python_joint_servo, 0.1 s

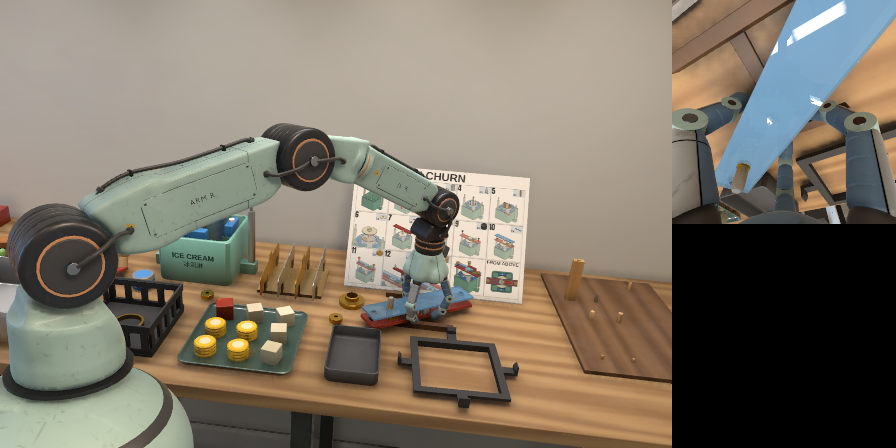R joints 58 66 48 8 62 94, 332 -579 26, -1 1 -100, -91 -41 0, 58, tips 0 -49 147, 25 18 145, -26 17 144. Torso joints 261. Base. Camera -735 -312 679, 92 -6 -39, -5 -100 5
arm.servo_j([1.009, 1.158, 0.842, 0.146, 1.079, 1.645])
arm.gripper.move(0.058)
arm.move_thumb(0.000, -0.049, 0.147)
arm.move_index(0.025, 0.018, 0.145)
arm.move_middle(-0.026, 0.017, 0.144)
torso.move(0.261)
base.move(0.000, 0.000, 0.000)

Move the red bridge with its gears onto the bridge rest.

arm.servo_j([1.010, 1.159, 0.852, 0.153, 1.062, 1.639])
arm.gripper.move(0.066)
arm.move_thumb(0.000, -0.053, 0.147)
arm.move_index(0.030, 0.020, 0.145)
arm.move_middle(-0.031, 0.020, 0.146)
